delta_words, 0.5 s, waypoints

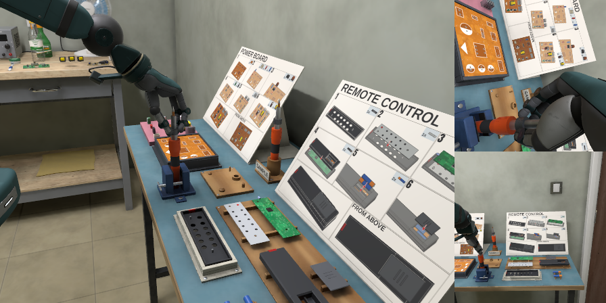R -111 271 747, 28 93 -24, 66 0 75, 12, tips 14 32 124, 24 59 125, 7 57 125. Base. Camera 431, 1 40 92, 100 -2 0

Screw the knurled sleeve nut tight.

R left 2 up 1 near 4 tipaway 9 cw 15 tipleft 8 close 12t506529488i497485494m499486492 B500500500
